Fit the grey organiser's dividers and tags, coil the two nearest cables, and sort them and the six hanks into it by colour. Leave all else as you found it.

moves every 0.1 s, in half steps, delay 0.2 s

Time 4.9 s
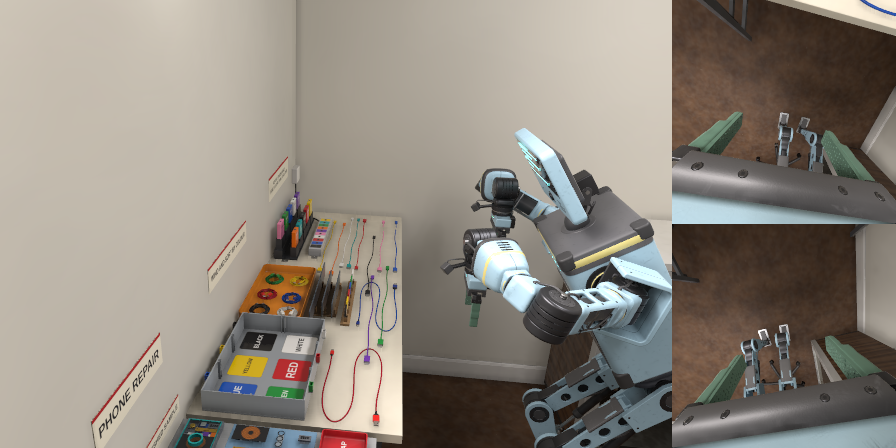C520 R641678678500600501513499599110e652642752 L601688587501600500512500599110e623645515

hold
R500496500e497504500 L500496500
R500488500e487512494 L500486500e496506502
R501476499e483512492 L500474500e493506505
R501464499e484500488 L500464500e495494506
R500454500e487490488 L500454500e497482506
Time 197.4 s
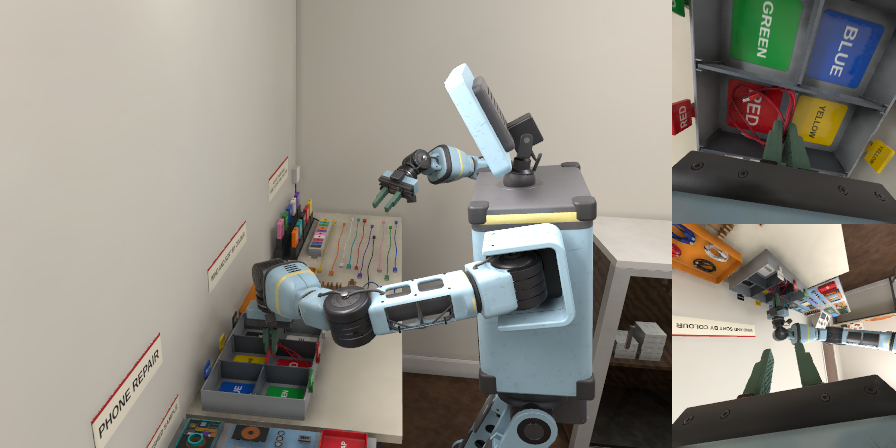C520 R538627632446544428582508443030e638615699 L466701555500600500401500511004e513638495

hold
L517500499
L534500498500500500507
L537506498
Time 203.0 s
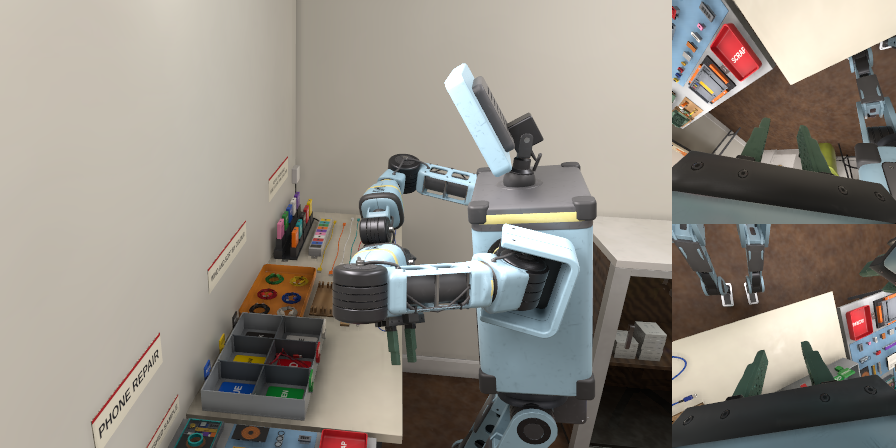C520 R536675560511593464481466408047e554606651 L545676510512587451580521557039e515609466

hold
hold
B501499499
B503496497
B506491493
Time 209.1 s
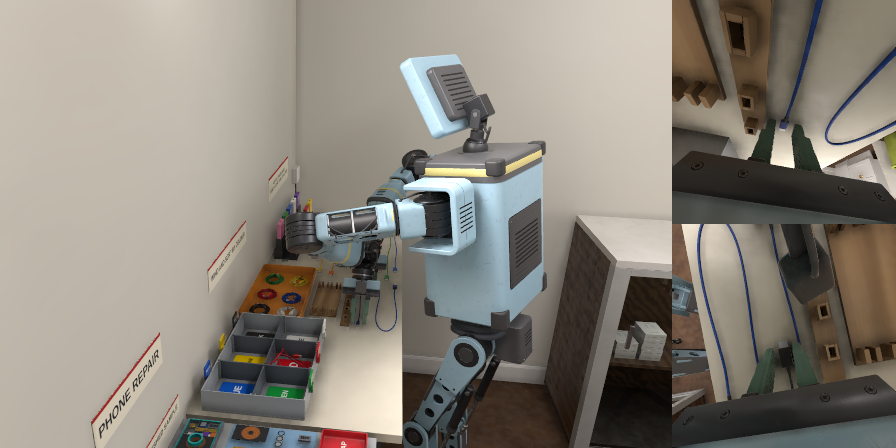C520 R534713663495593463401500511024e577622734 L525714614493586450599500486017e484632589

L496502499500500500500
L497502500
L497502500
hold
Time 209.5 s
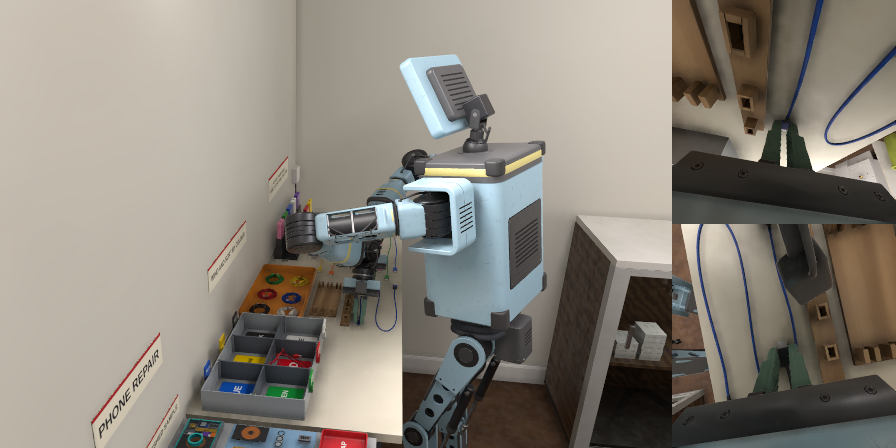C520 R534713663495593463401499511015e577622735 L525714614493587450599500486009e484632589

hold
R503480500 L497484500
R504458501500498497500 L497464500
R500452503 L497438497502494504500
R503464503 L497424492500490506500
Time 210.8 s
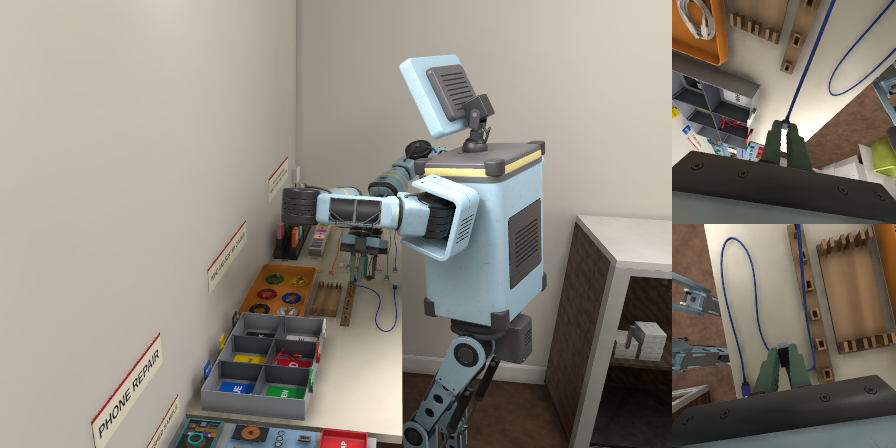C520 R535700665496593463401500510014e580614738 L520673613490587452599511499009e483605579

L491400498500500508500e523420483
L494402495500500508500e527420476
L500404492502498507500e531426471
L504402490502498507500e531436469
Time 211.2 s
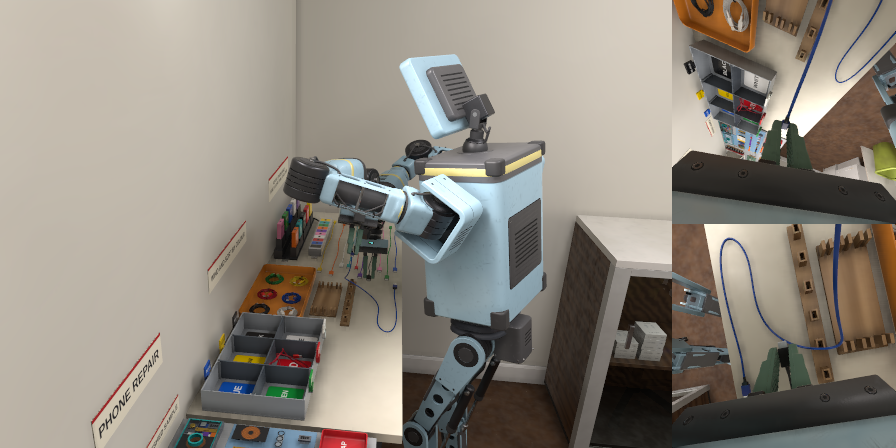C520 R535700664497593463401500510014e580614738 L518652613486587453599516500009e487587574

L506402487502498507500e528452469
L508404485500500506500e527458470
L509404484502500507500e528460472
Re501498499 L509412484e534458471
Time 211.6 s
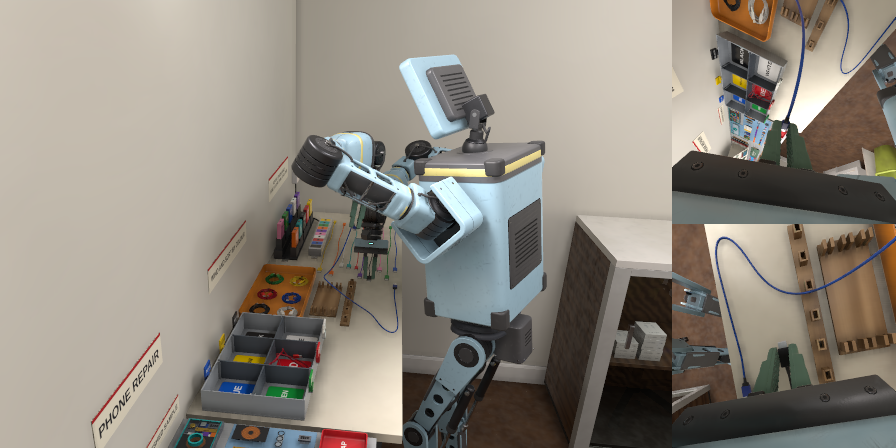C520 R535700664497593463401500510014e580614738 L519631610482587454598521501009e494575567

L507446490500498503500e526468480
L503484497
hold
hold
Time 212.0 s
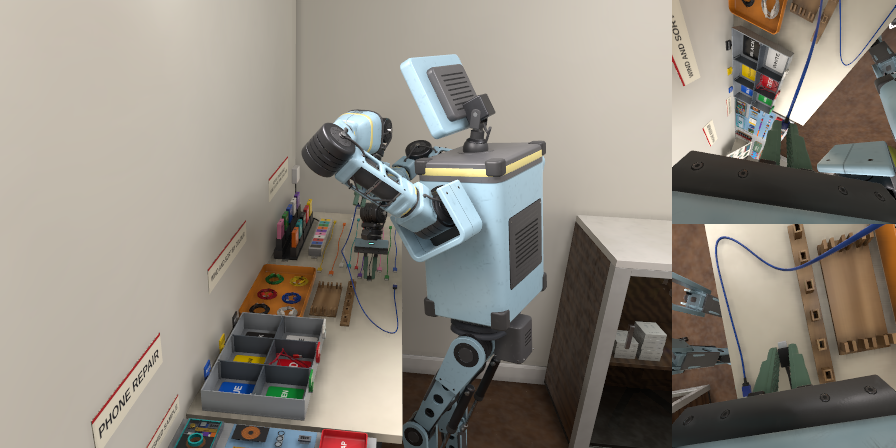C520 R535701664497593463401501510014e580614738 L520618608480587455597523502009e499569563

hold
L500500500
R501500499
hold
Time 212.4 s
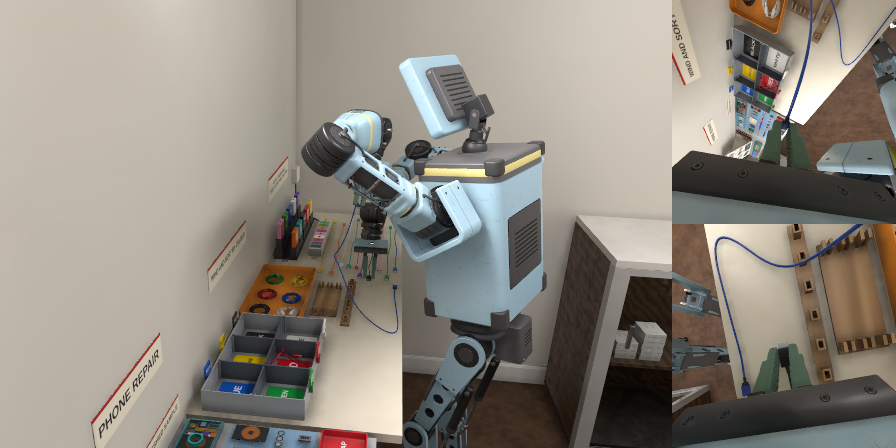C520 R535700664496593463401500510014e580614738 L520618608480587454597524502009e499569563

hold
hold
hold
hold
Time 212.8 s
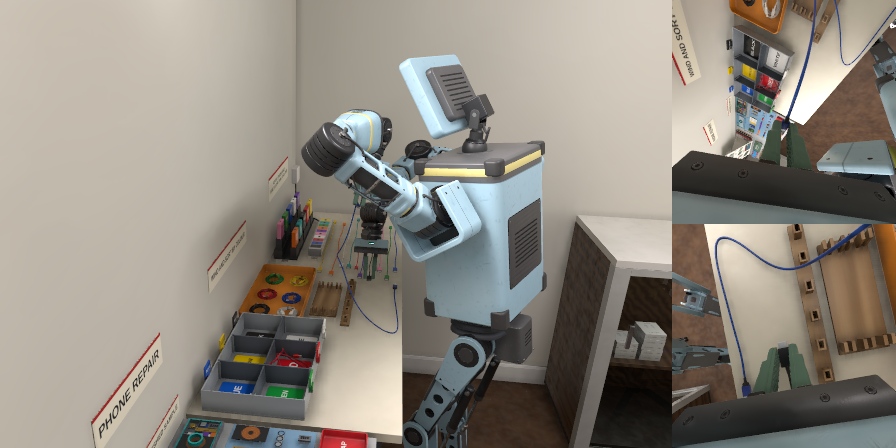C520 R535700664497593463401500510014e580614738 L520618608480587454597523502009e499569563

hold
hold
hold
hold
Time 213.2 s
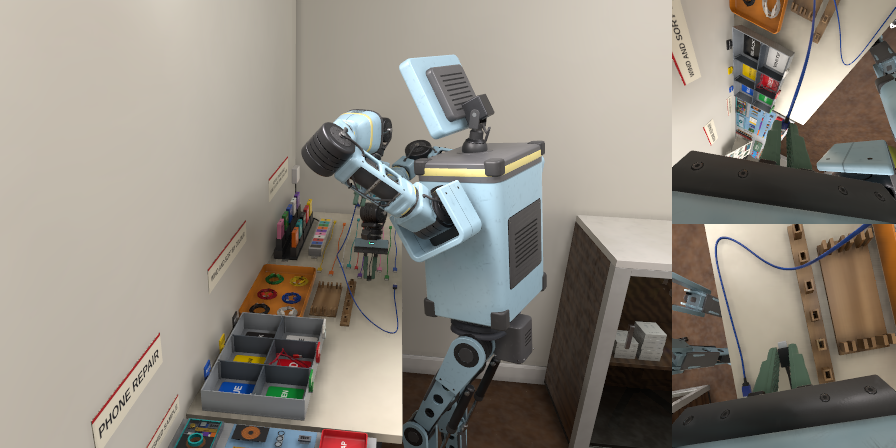C520 R535700664497593463401500510014e580614738 L520618608480587454597523502009e499569563

hold
hold
R500530494500502500500
R498558490
R498562493
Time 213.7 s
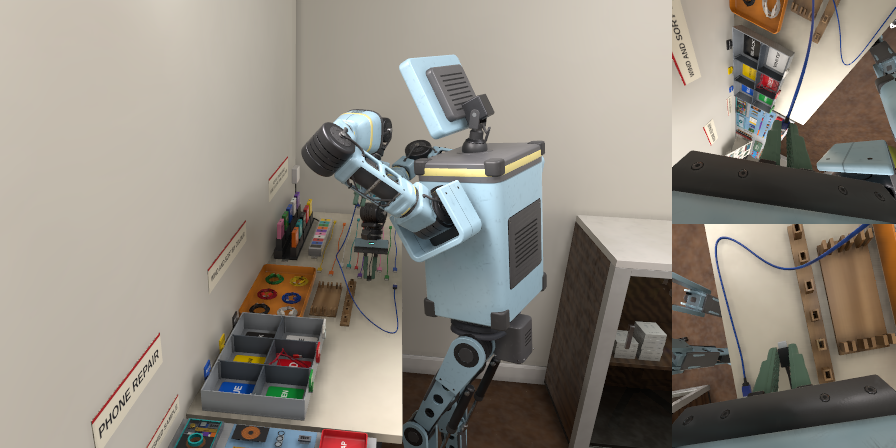C520 R535701664496593463401500510014e579615737 L520618608480587455597524502009e499569563

R499548499500500500510
R500526500500500500509
hold
hold
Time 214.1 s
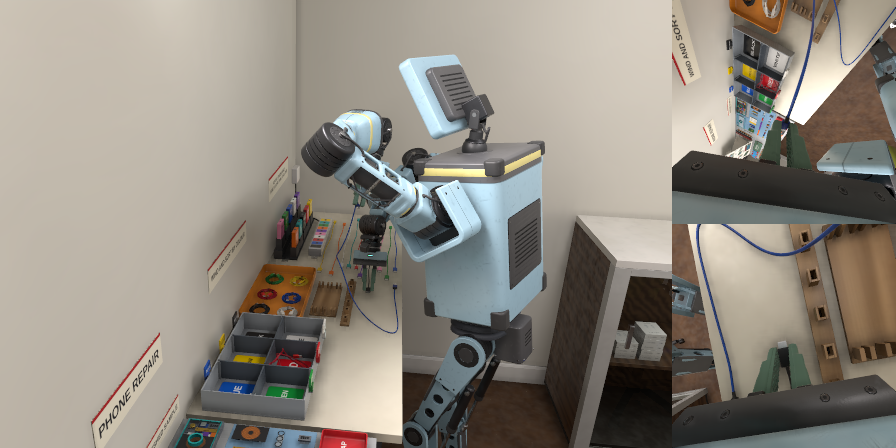C520 R535713663497593463401501511024e578623735 L520618608480587454597523502009e499569563

R500500500
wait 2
R500466500501500501500
R504436504504500504504e503440508
R522438517516504512500e504410504
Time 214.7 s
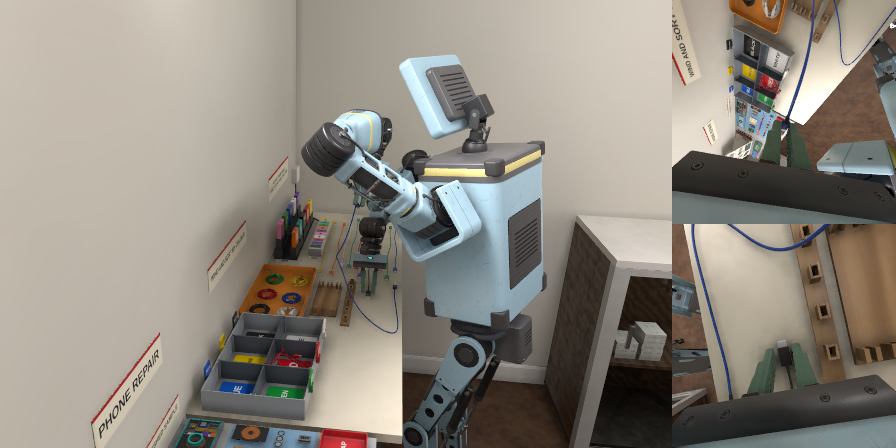C520 R535712663497593463401501511023e578621735 L520618608480587454597523502009e499569563

R545462527528506517509e509420502
R553480531529504513500e512460508
R550494529527502503500e517522523
R545500527525504499500e529590540
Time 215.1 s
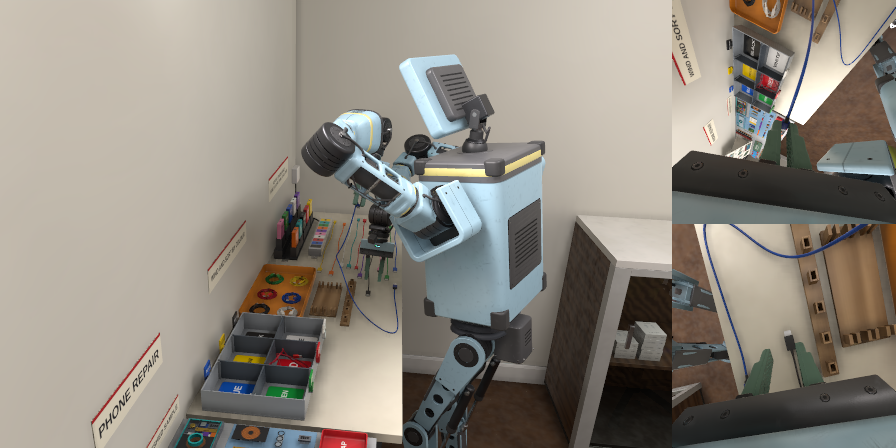C520 R541701667487596477401490513032e580606737 L520618608480587455597524502009e499569563

R550498534524504492506e535596539
R566498546522504479500e527544527
R563496541517502475500
R535498521
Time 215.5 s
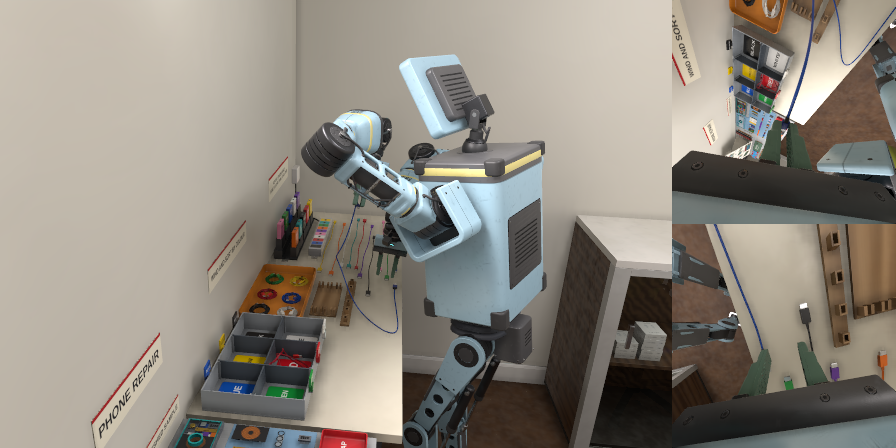C520 R552700674490599495401491513038e586620744 L520618608480587454597523502009e499569563

hold
hold
hold
hold
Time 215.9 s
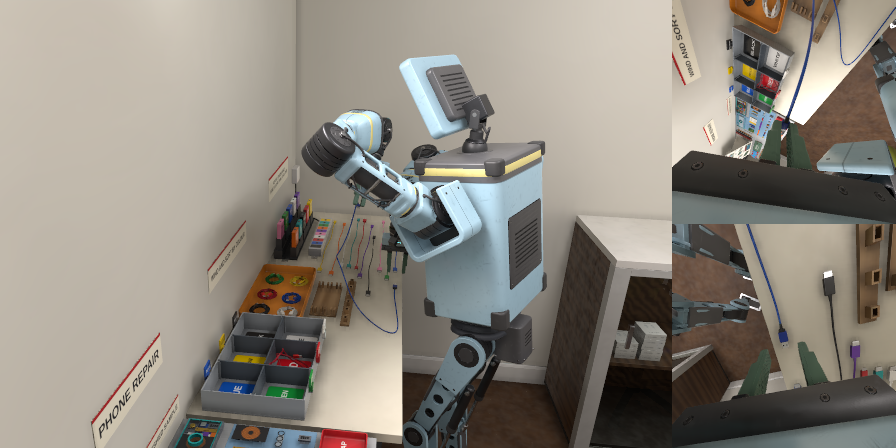C520 R559700678499600500401499513038e587619745 L520618608480587455597523502009e499569563

R501526499500504500490
R503552497500508497487e506556497
R503556497500508497500e510568498
R500546500e508550497
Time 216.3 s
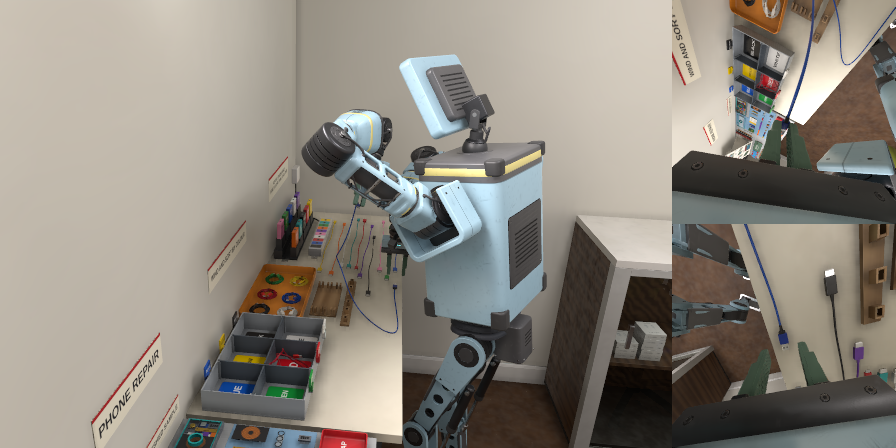C520 R559705678500600500401500516026e587625744 L520618608480587455597523502009e499569563

R500538500
R501530499
R501518499
R500506500
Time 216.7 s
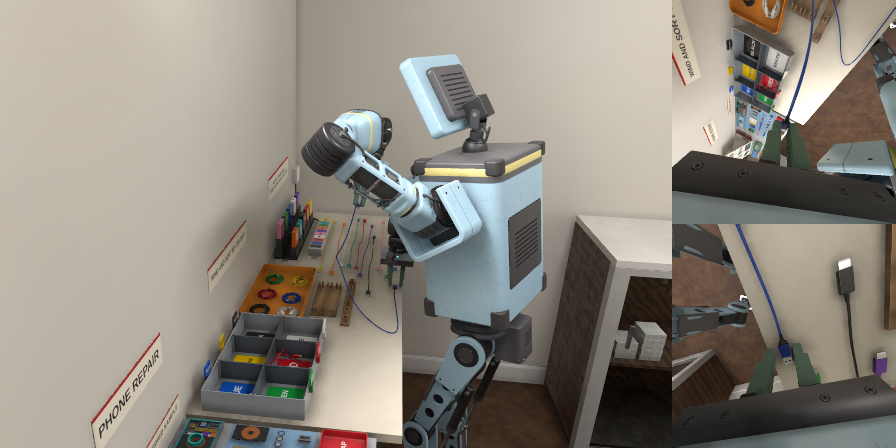C520 R559714678501600500402501518025e588633743 L520618608480587455597524502009e499569563

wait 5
R499498501
hold
hold
hold
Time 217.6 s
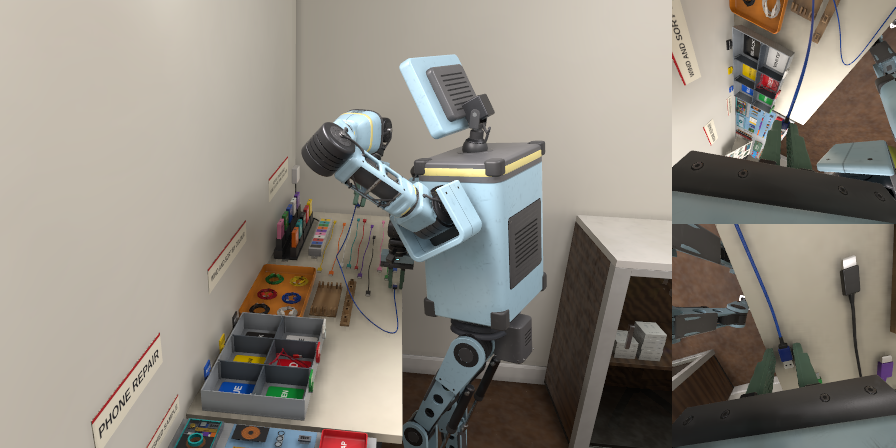C520 R559714678501600500402501518025e588633743 L520618608480587454597523502009e499569563

R500504500
hold
hold
hold
hold
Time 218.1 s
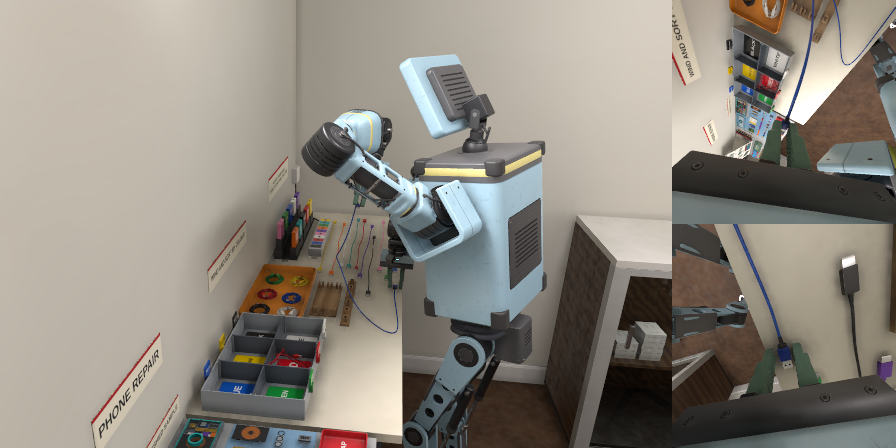C520 R559715678501600500402501518025e588633743 L520618608480587455597523502009e499569563

R500502500500500500474
hold
hold
hold
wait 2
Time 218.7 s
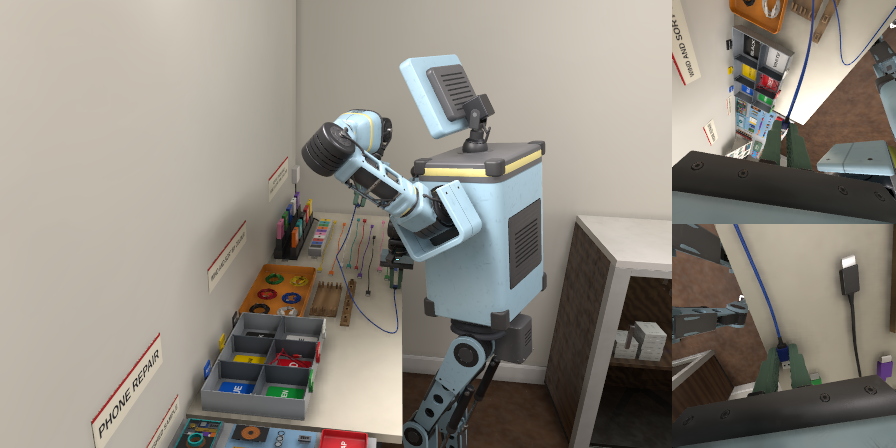C520 R559715678501600500402501518015e588633743 L520618608480587454597523502009e499569563

R513464501500484503500 L499494501500500503500
R524426500500468503500 L497488503500498506500
R530408500501462501500e505430518 L499486504502496507500e514482499
R531408501501462499500e507428517 L499488504502496507500e517478499
R529406504500462500500e514426518 L497486503502498507500e516480501
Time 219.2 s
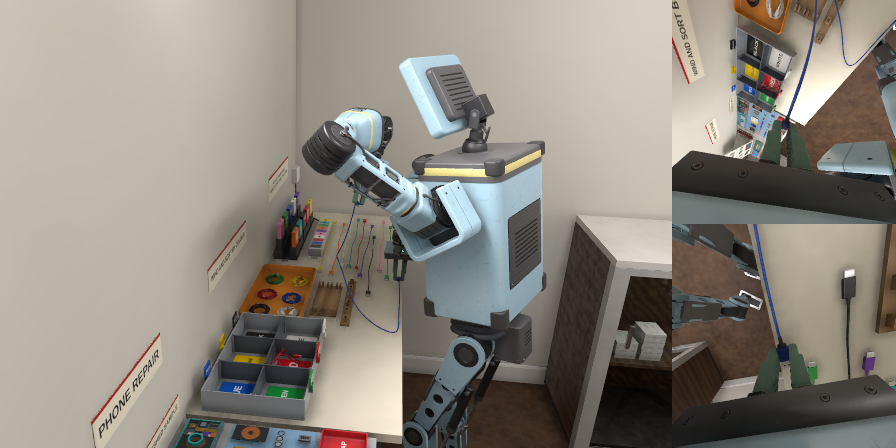C520 R563702678499600500400499499015e589624746 L520616609478586455596527503009e500567563

R525402509500464500500 L497484503500498508500e511484499
R518398519501466501500 L499484504500496508500e513482501
R514394526501466501500 L499484504500496508500e516480501
R510392531500468503500 L499484504502498507500e515482498
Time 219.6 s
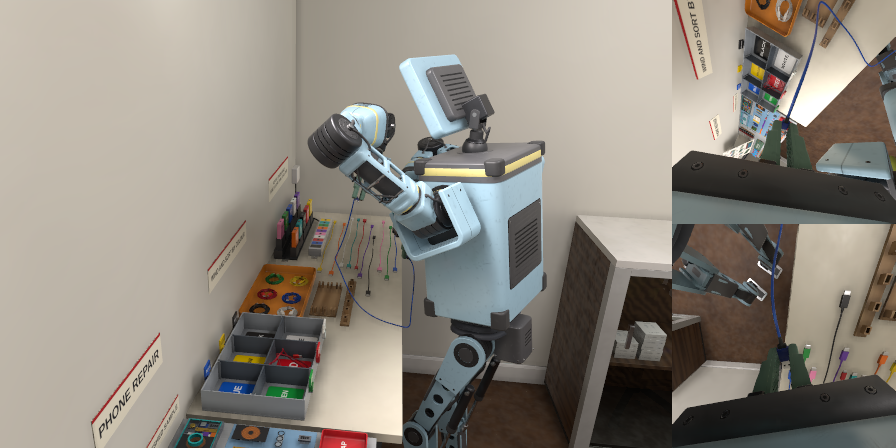C520 R568681680498600501404498473015e594608750 L519613609474585455595532506009e503563564

R509392535500470503500 L499484504503498508500e517482499
R506392535502470504500 L496484504502496510500e517482499
R505394537502470504500 L496484504502496510500e516484501
R506394538500470503500 L497484506502498507500e514486499
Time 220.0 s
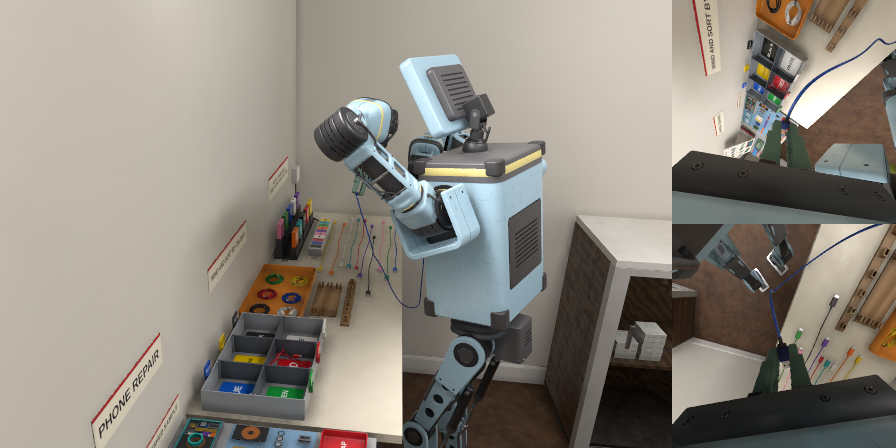C520 R571657687495600500413495451015e607594756 L519610610469584455592538508009e507559563

R505390539502470504500 L499482504503498508500e517484499
R506394538502470504500 L497484506503496508500e516484501
R508396539502470504500 L496484507505496512500e516484501
R512406549502468504500 L491488519508494518500e515482508
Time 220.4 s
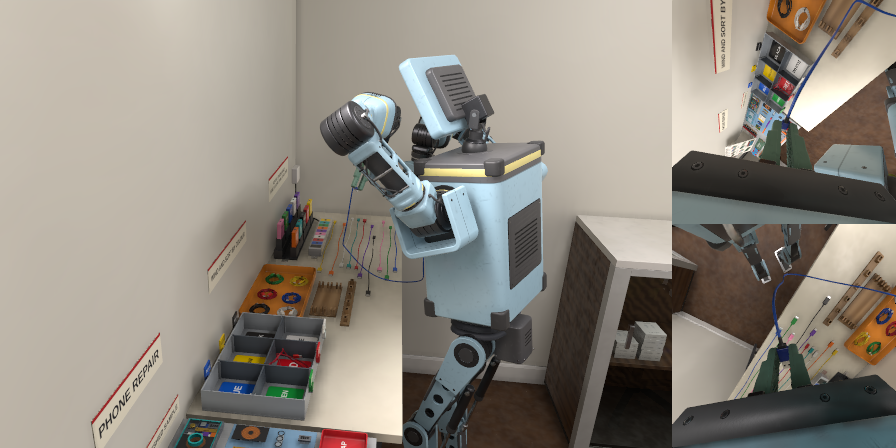C520 R572634695491600499427493432015e621586758 L518606611465583456589543511009e510556563

R517422559502468504500 L486492530514492523500
R520448561502472504500 L484494539518492527500
R520470558503476503500 L482500543523492529500
R520484553503480503500 L482502543527492527500e514486515
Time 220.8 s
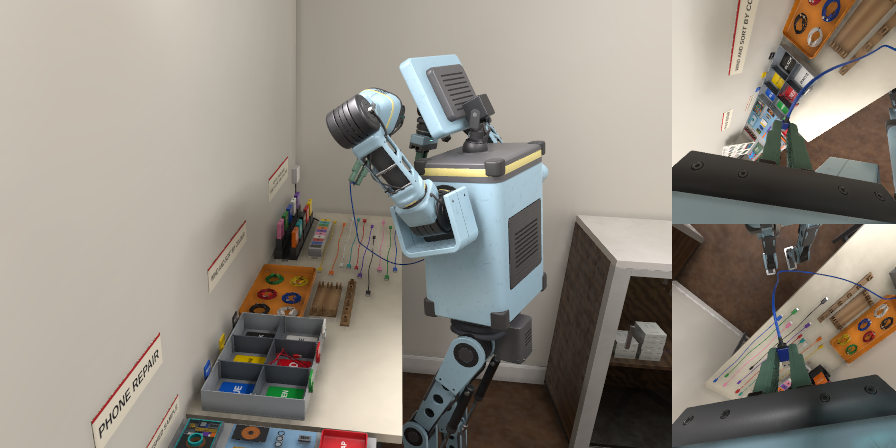C520 R576617707488599498444492417015e633585761 L516604617454580462580556521009e513552566

R520490550503482503500 L481502542528494525500
R521492551503482503500 L482502541530494524500e492502515
R521490551502482504500 L484502542532494521500e484510515
R520492550500482503500 L481504542533494517500e490506508
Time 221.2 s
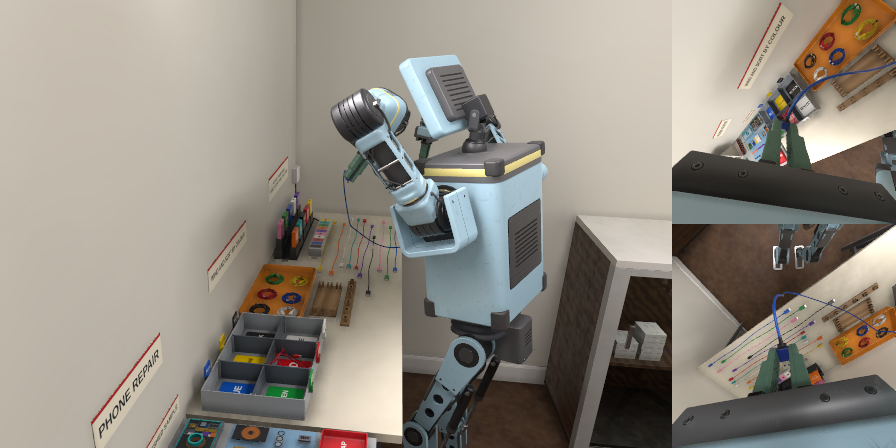C520 R580614718486599498457492410015e643590763 L512605626441577475567564537009e514551570

R520494550501482501500 L481506542535496515500e493506505
R520490550503482503500 L482502541536496514500e480516504
R519492547502482504500 L484504539536496511500e473522506
R519492547502484504500 L484502539536496508500
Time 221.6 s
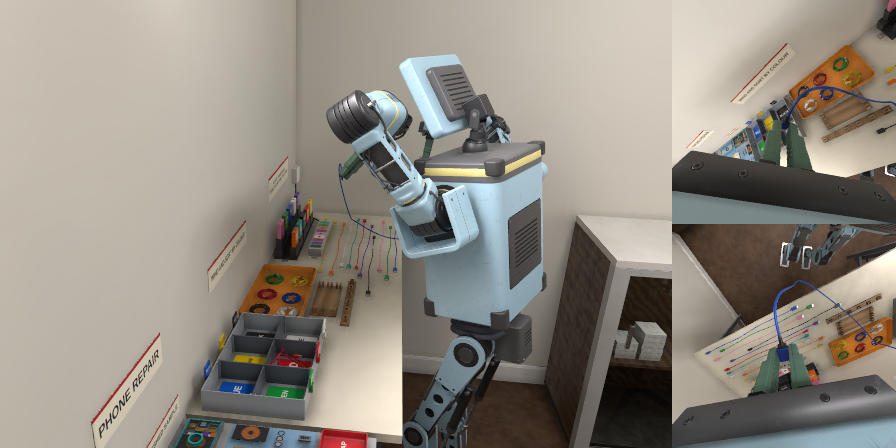C520 R585613728485599496470492405015e652595764 L508606635433573492558559556009e511553572

R519492547501484501500 L484502539537498507500
R519494547501484501500 L484504539538498502500
R518492546502484504500 L484502539540498501500e469534496
R516492544502482504500 L484502539538498499500
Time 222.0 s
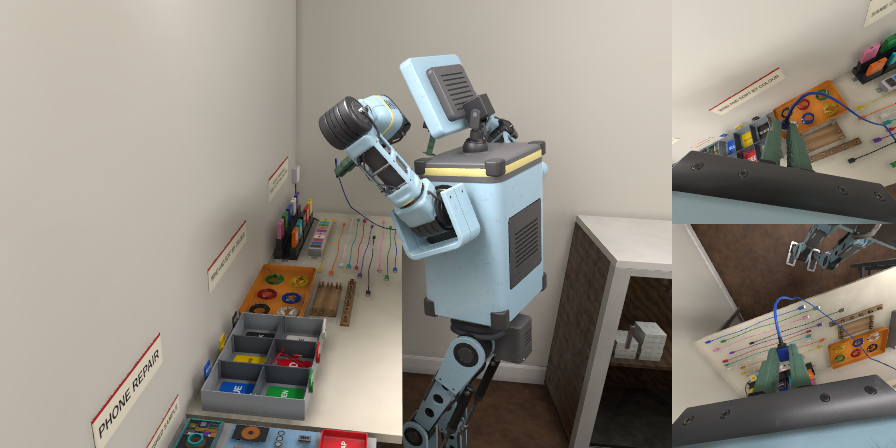C520 R589611738483598495482492402015e659598764 L505606644430570510554544572009e507556571

R515492543501482501500 L484502539538500497500
R509488541503480503500 L487500542538500497500
R500486535504474504500 L490498544537502498500
R487482523504468504500 L494494548534502501500
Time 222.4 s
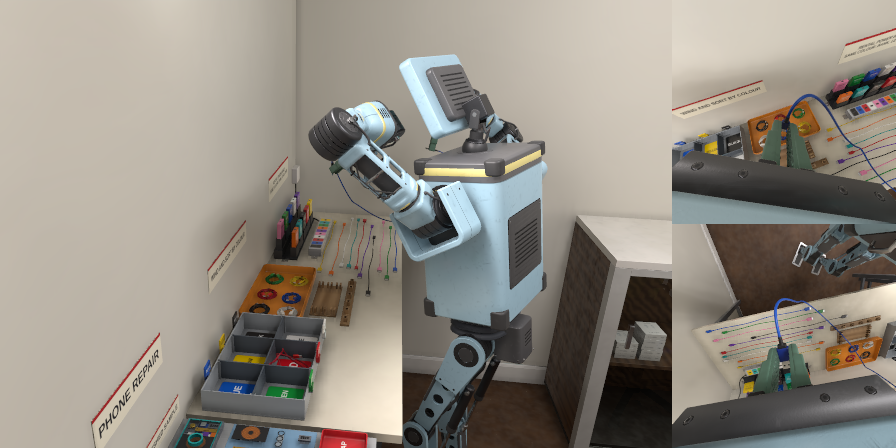C520 R592609748481598493497493400015e663600763 L501606653431566529554520582009e502563570

R472478513506466503500e476484503 L496490550531502504500
R460478502507464504500e467470500 L500488548526502507500
R454476491509462505500e466468499 L504484544520502510500
R450476484509462505500e459466498 L508484539515502513500
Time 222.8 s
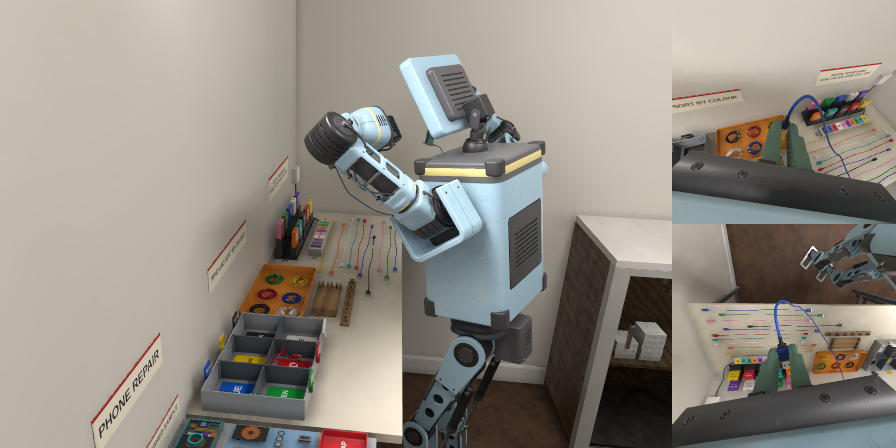C520 R587604751480598492522497402015e658597764 L500605663430556544554503584009e500564573

R447476482506464505500e459464495 L509482538514500515500
R444478479507464504500e454466494 L509484538512500516500
R442476478509464505500e451464491 L509482538511500518500
R444476476507464504500e454462488 L509484538511500518500
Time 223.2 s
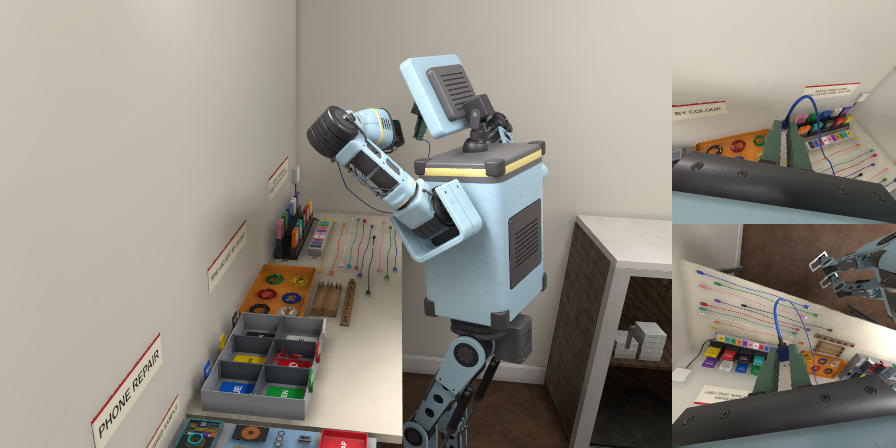C520 R576599747479598492548503412015e649590763 L502601672425543550555500584009e502561582

R445476477507462504500e453466487 L509482538512500516500
R445476477509462505500e450472487 L510480536511500515500
R444476479507464507500e454474485 L510480536509500517500
R444478479507464504500e454468480 L509484538511500518500
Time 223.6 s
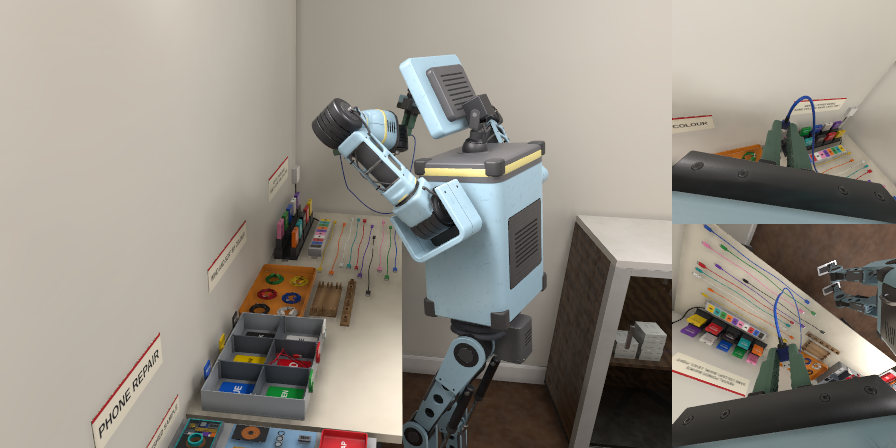C520 R563594742479597492570510430015e638582760 L504597680420530552555499584009e505558592

R445474477509464505500e451468477 L509482538511500518500
R444474476509464505500 L510484536511500518500
R442478478507464504500 L510484536512500516500e529484542
R442478478507462504500 L509482538512502516500e532482537
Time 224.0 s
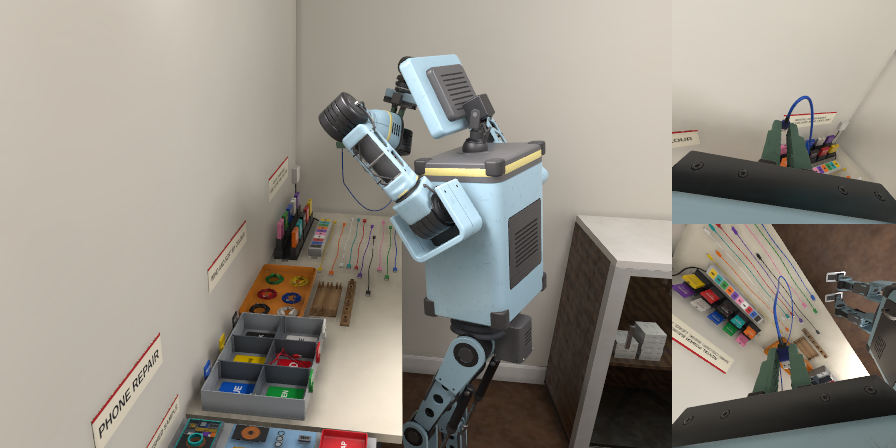C520 R551589738478597492586516452015e627576756 L506593688417515554555500584009e508556601

R445476477509462505500e456472468 L509480538509502517500e525492538
R445478477509464505500e456472465 L510484536509500517500
R445476477509464505500 L510482536511500518500
R445474477509464505500 L510480536511500518500
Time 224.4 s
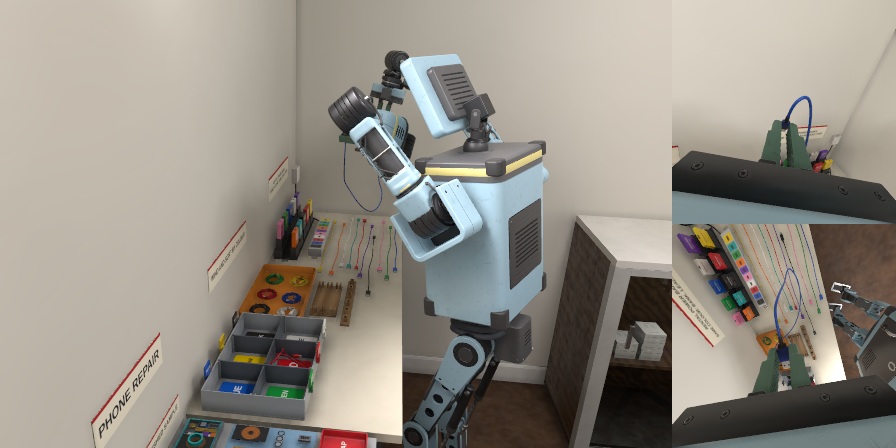C520 R539584733478597491596520478015e616571749 L508590696416501555555500584009e514555610

R445478477509464505500 L510484536511500515500
R449480476509464505500 L510488536509500514500
R456482474509466505500 L512490532508500512500
R474490484507478504500 L508494521
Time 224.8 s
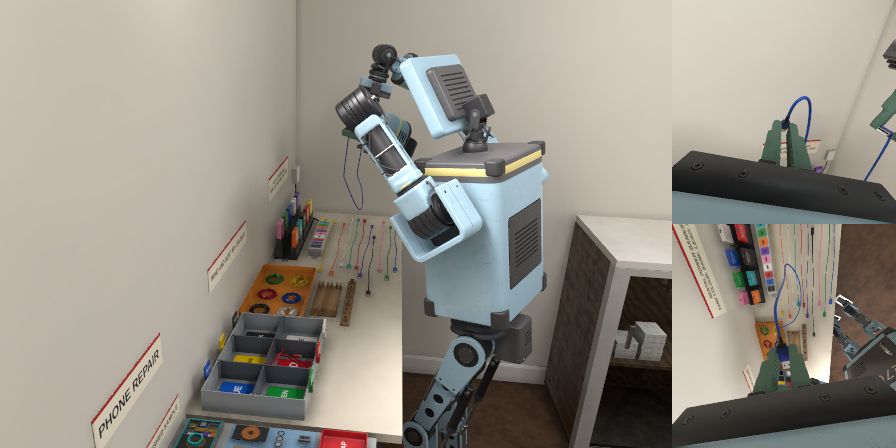C520 R527579728477597490597524506015e604568740 L511586704417486554555500584009e519555619

R491496495
hold
hold
hold
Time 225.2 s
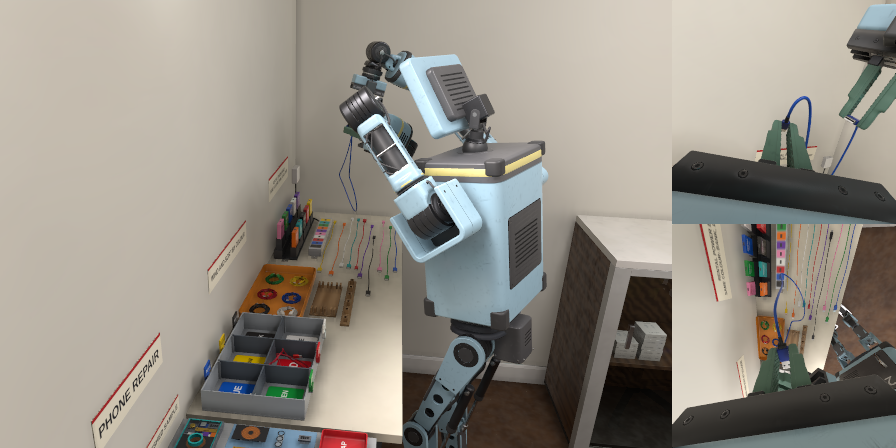C520 R524577726476597491595525517015e600567737 L512585707418483554555500584009e520555621

R485496487503484503500 L506498514503500503500
R470490473506470503500 L514496529503500506500
R466490464509464502500 L519498533503500506500
R470492462510464504500 L519500533e533498529
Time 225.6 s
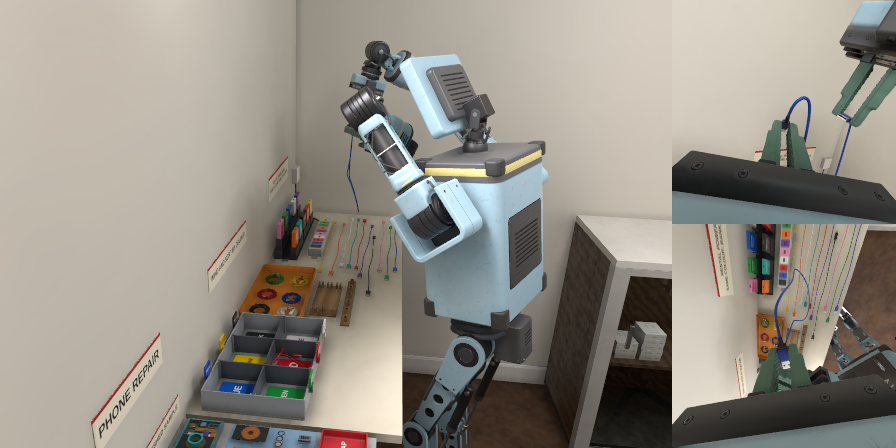C520 R521576723476597490593526527015e597567734 L513585710418481554555500584009e522556624

R473494462510464504500 L520502532e543492528
R478494461510464504500 L521502530e538496526
R482494460509462505500 L521502530e524504524
R487498461509462505500 L518504527
